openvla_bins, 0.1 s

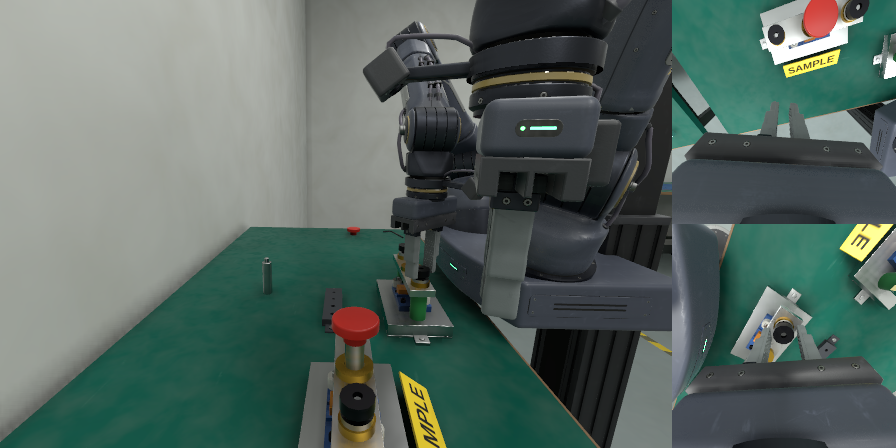R 143 74 542, -1 97 23, -79 13 -60, 37. L 114 47 225, -1 97 23, 37 -21 90, 15. Base. Camera 314, 1 -97 -23

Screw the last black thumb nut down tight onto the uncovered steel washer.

128 128 128 129 89 118 85 128 128 128 128 128 128 34 128 128 128
